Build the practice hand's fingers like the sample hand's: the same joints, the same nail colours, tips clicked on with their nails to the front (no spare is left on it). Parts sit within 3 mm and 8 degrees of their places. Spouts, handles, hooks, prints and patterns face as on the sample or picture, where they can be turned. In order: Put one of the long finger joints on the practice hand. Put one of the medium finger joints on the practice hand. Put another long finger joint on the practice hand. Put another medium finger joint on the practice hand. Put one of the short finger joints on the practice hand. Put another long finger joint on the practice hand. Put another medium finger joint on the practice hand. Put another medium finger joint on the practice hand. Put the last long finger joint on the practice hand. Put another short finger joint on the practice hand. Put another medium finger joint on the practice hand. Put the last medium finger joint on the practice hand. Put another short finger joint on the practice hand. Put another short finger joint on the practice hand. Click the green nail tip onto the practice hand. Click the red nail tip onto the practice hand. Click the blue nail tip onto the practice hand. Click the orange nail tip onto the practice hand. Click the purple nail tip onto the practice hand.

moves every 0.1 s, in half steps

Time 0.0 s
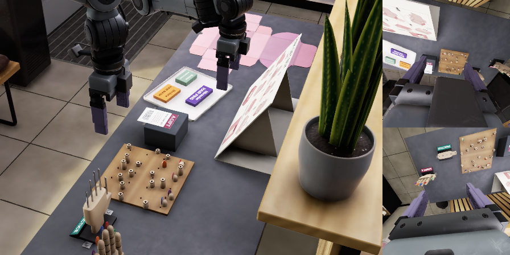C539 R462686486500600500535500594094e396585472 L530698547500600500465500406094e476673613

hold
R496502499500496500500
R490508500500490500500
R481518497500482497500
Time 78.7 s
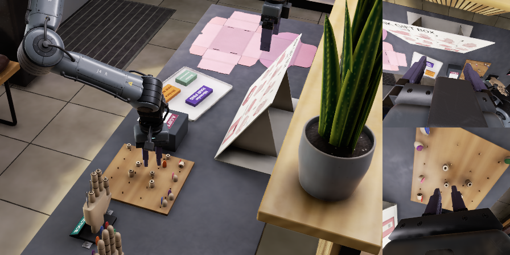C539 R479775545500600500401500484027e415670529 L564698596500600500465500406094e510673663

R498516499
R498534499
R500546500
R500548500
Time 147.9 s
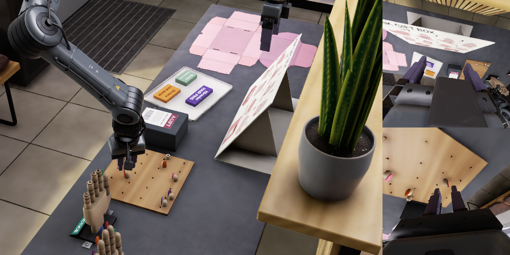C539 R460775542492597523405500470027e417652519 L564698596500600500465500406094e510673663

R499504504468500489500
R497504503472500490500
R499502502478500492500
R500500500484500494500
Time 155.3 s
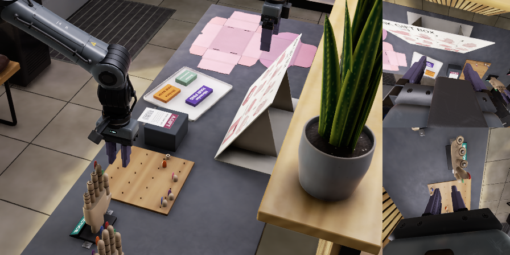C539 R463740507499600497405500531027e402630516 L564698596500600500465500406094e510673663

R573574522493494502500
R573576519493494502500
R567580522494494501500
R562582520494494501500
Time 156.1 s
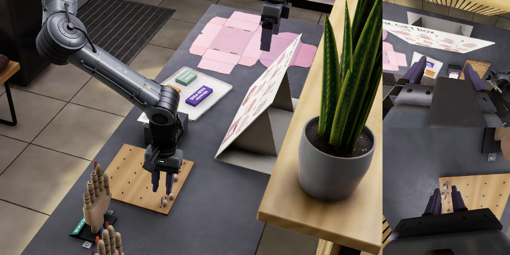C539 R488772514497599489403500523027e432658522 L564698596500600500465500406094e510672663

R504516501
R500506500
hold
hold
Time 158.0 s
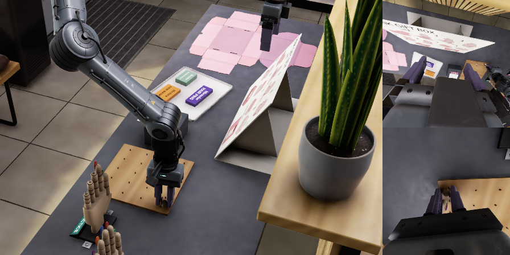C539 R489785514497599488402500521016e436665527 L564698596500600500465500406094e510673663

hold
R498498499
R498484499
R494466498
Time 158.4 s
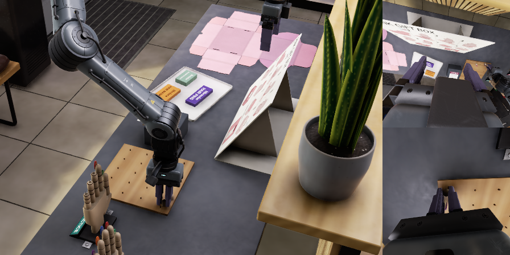C539 R489783514497599488402500521015e436664526 L564698596500600500465500406094e510673663

R481442492500504500500e469458472
R464422483500506500500
R451414478500506500500
R444414477502506501500
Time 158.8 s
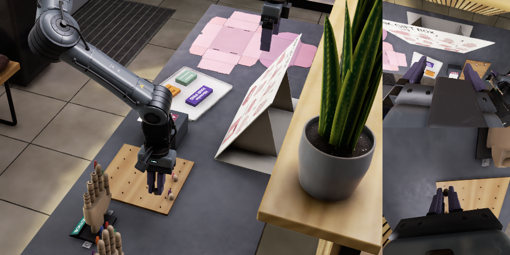C539 R482767511497599487403501525015e425653519 L564698596500600500465500406094e510673663

R438418477502506501500
R438418475
R435420472502504501500
R435422472502506501500
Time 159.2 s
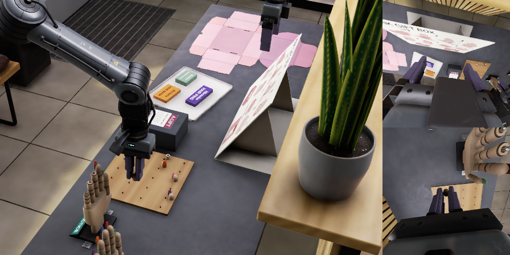C539 R468749505497599488404500528015e410638516 L564698596500600500465500406094e510673663

R432424472500506500500
R432430472500506500500
R432442472502506501500
R438456475502506501500
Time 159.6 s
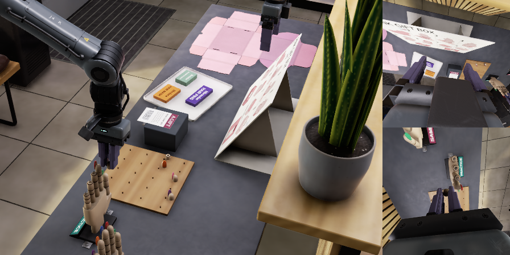C539 R453733499496599488405500533015e396623517 L564698596500600500465500406094e510673663

R453482482
R469506487500502500500
R485514493
R493510496
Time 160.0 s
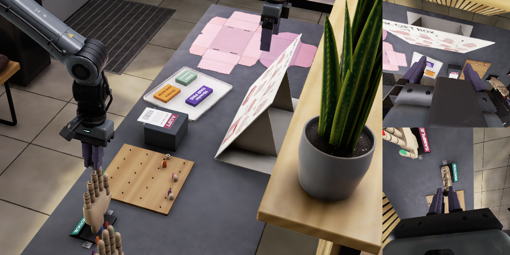C539 R445732496495599489406500535015e392619519 L564698596500600500465500406094e510673663

R498506499
hold
hold
hold
R499506502
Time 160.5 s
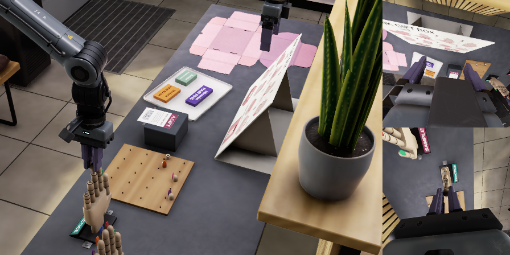C539 R445733496495599489406500535015e392619519 L564698596500600500465500406094e510673663

R499512502
R500512500
R500510500
R502512504
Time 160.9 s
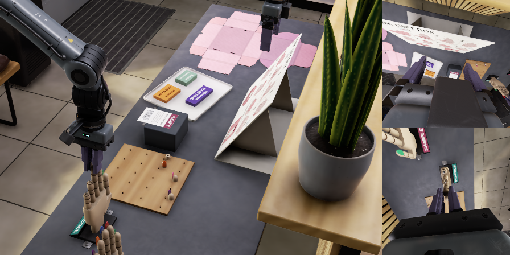C539 R445735496495599489406500535015e392620519 L564698596500600500465500406094e510673663

R502516507
R501520508
R501520511
R503518513
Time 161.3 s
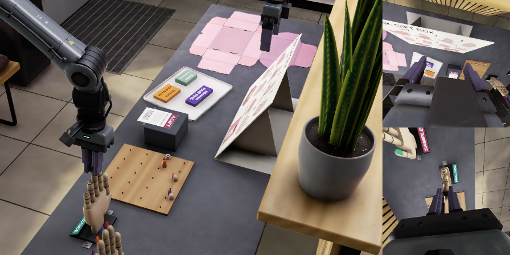C539 R445737496496599488406500535015e393621518 L563698596500600500465500406094e510673663

hold
hold
R501508506
R499500502
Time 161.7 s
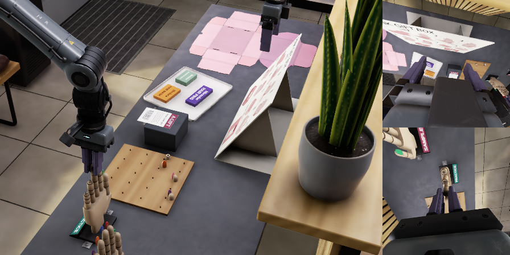C539 R445737496496599488406500535015e393621518 L564698596500600500465500406094e510673663

R500498500
hold
hold
R500498500500500500512
hold
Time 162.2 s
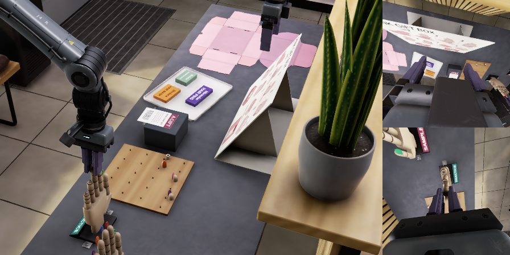C539 R445737496495599488406500535015e393620518 L564698596500600500465500406094e510673663

hold
hold
R500496500
R500484500
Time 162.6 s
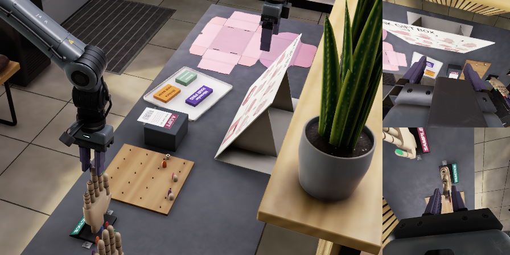C539 R445736496495599489406500535027e393620518 L564698596500600500465500406094e510673663

R502470501
R505468504500496500500
R508474509501490498500
R516488521501480498500
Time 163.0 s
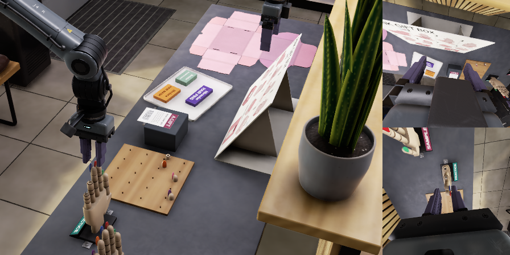C539 R446729498497599489404500529027e391617519 L564698596500600500465500406094e510673663

R524504533502470501500
R531514541503464500500
R531518541503464500500
R529520540503464500500
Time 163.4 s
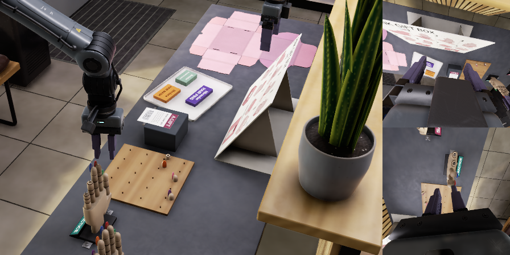C539 R453732506499599490400500503027e393620518 L564698596500600500465500406094e510673663

R531522541503464500500
R531524538501464498500
R529526540501462498500
R528526539502464501500
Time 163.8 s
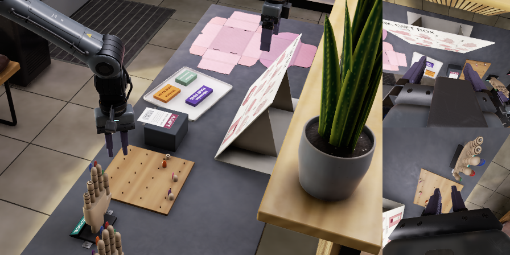C539 R459738515502600492403500474027e397625517 L564698596500600500465500406094e510673663

R528524539502464501500
R529524537502464501500
R526526537502464501500
R527526536503464500500
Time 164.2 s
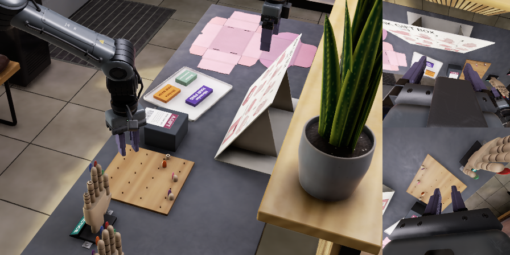C539 R465743523503600493413500452027e402632516 L564698596500600500465500406094e510673663

R528528539503464500500
R526528537502464501500e534530500
R526528537502464501500e537526499
R527528536502464501500e533530501
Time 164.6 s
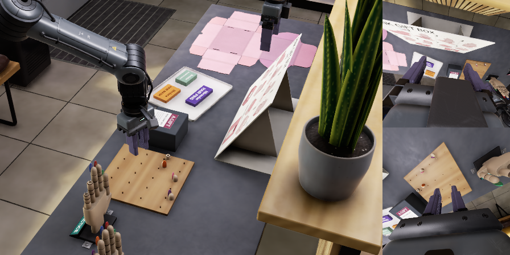C539 R472750532504600496432500427027e409638516 L564698596500600500465500406094e510673663

R526528537502464501500
R526530537502462501500
R526530535502464501500
R525530536500464503500
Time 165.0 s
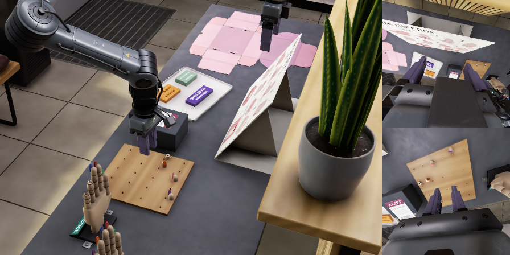C539 R477757540503600499455500410027e417646517 L564698596500600500465500406094e510673663

R525530536500464503500
R526530535502464501500
R524532533500464500500
R524534533500464500500
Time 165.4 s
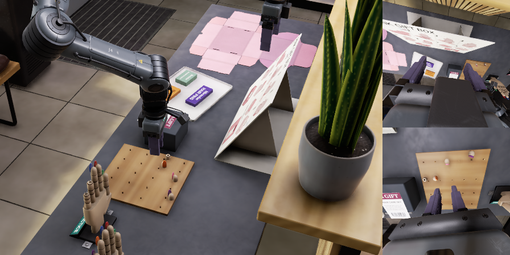C539 R482763547502600500479500402027e425653520 L564698596500600500465500406094e510673663

R524536533500464503500
R521536531500464503500
R520536527499466502500
R513532519500472500500
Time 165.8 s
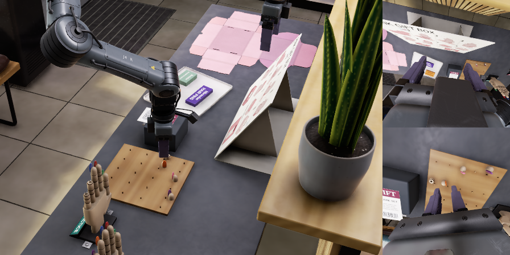C539 R488772554500600500509500400027e433660523 L564698596500600500465500406094e510673663

R508526512500478500500
R503516505500488500500
R502508504500494500500
hold
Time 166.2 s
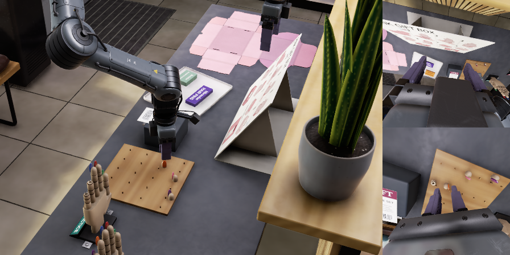C539 R488775555500600500518500402027e435662525 L564698596500600500465500406094e510673663

R500500500
hold
hold
R500516500
R500534500500498500500
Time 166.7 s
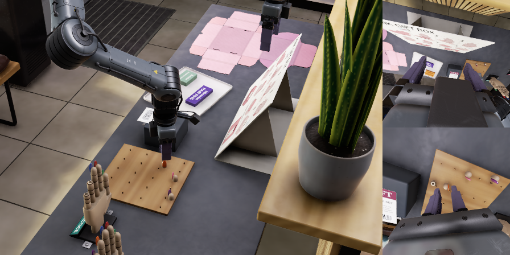C539 R489776555500600500518500402027e436663525 L564698596500600500465500406094e510673663

R499544502
R500546500
R500534500
R500518500
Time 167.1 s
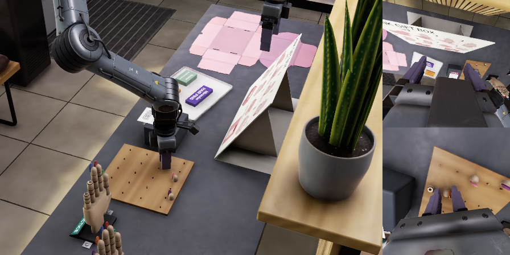C539 R488785555500600500519500402027e438667529 L564698596500600500465500406094e510673663

R501506498500500500500
hold
hold
R500498500500500500473
hold
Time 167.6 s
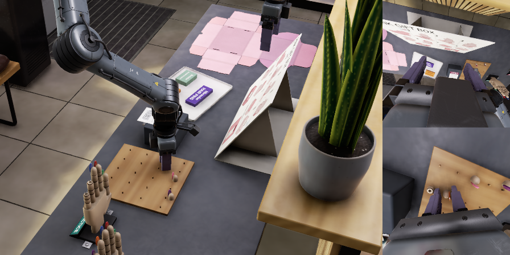C539 R488786555500600500519500402027e438668529 L564698596500600500465500406094e510673663

hold
hold
hold
hold
hold
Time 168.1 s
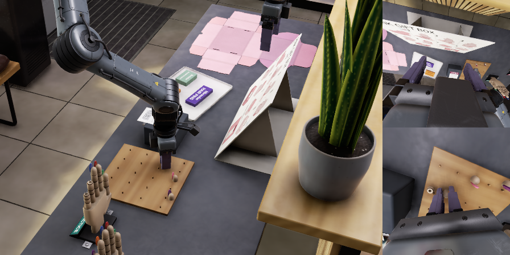C539 R488786555500600500519500402015e438668529 L564698596500600500465500406094e510673663

R498488499
R498474496500504500500
R495466488500514500500
R488462483500522500500
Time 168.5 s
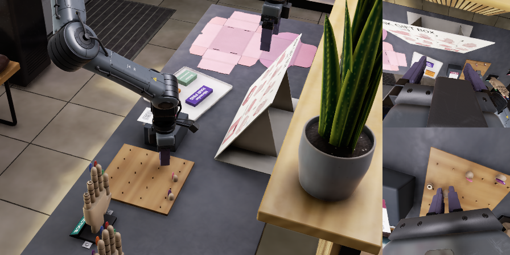C539 R487780554500600500512500401015e436665527 L564698596500600500465500406094e510673663

R480456473500528500500
R477450468500534500500
R476450467502536501500
R474452465502536501500
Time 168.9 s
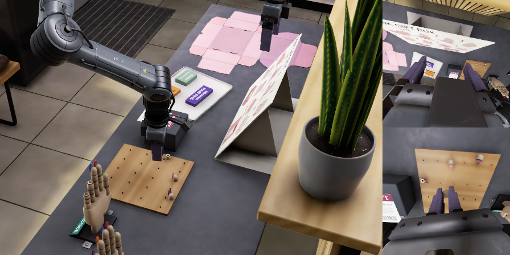C539 R482769547500600500486500401015e428658522 L564698596500600500465500406094e510673663

R475452464500536500500
R474450463500536500500
R474452463500536500500
R474454463500534500500
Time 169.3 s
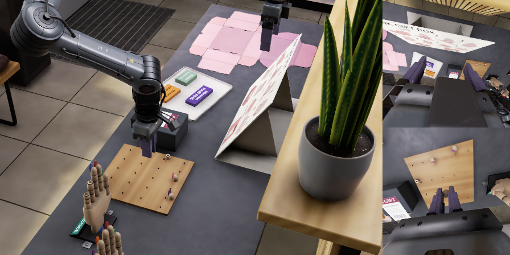C539 R476758538500600500459500409015e419649518 L564698596500600500465500406094e510673663

R474454463502534501500
R472454461502536501500
R474454460500536500500
R472456461499536502500
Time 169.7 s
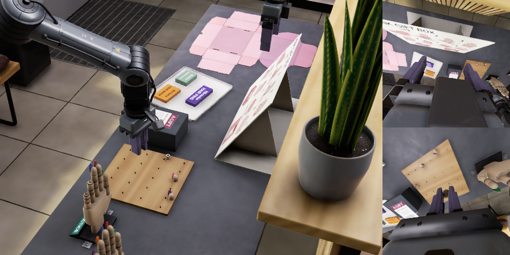C539 R470748530500600500436500423015e410640516 L564698596500600500465500406094e510673663

R471456460499536502500
R474456460500536500500
R472458459500536500500
R470460457500534500500
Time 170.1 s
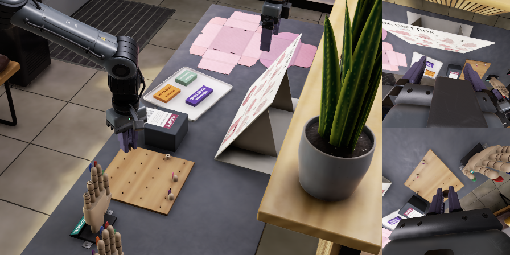C539 R464738521500600500417500444015e403631516 L564698596500600500465500406094e510673663

R470460457502534501500
R469460456502536501500
R469462456500536500500
R469466456500536500500
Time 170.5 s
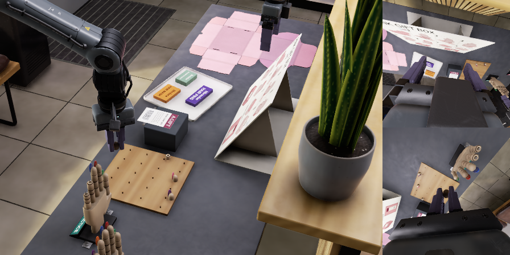C539 R457729511500600500405500469015e396623517 L564698596500600500465500406094e510673663

R469470453500536500500
R466472451500536500500
R464478449500534500500
R464488449500534500500
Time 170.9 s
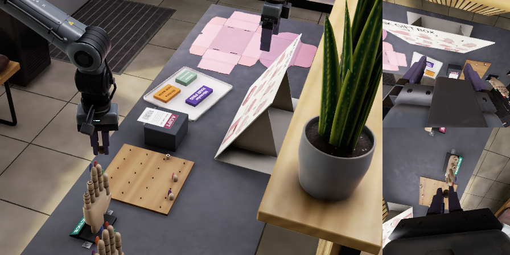C539 R450724500500600500400500496015e391616519 L564698596500600500465500406094e510673663

R467506452500534500500
R470524457500534500500
R477540471499534502500
R487550481499532502500
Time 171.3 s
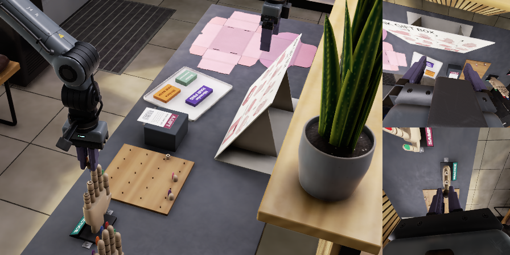C539 R444730492499600500403499522015e391617519 L564698596500600500465500406094e510673663

R493546489500526500500
R497534495500518500500
R497520497498512499500
R500510500
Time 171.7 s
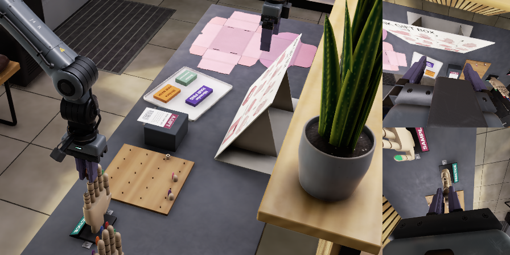C539 R443737491500600500406500535015e393620518 L564698596500600500465500406094e510673663

R500504500500502500500
hold
hold
hold
R500504500
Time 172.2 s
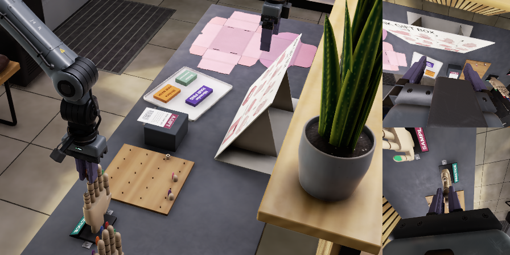C539 R443737491500600500406500535015e393620518 L564698596500600500465500406094e510673663

R500508500
R500510500
R500510500
R500512503
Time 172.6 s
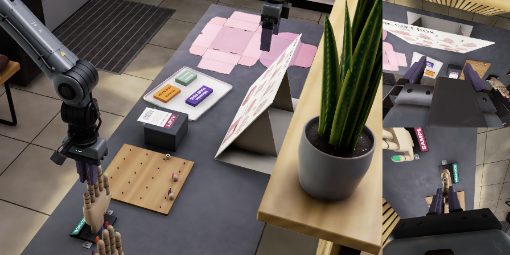C539 R443739490500600500406500535015e394621518 L564698596500600500465500406094e510673663

R501516508
R501524511
R503528513
R503520513
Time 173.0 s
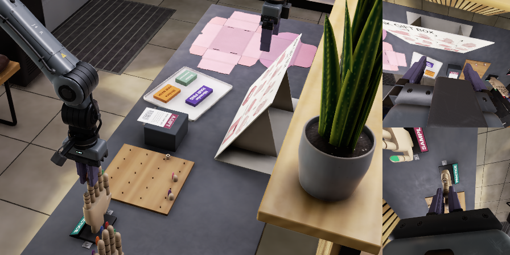C539 R443740491500600499406500535015e394622518 L563698596500600500465500406094e510673663

hold
hold
R501508506
R500498500
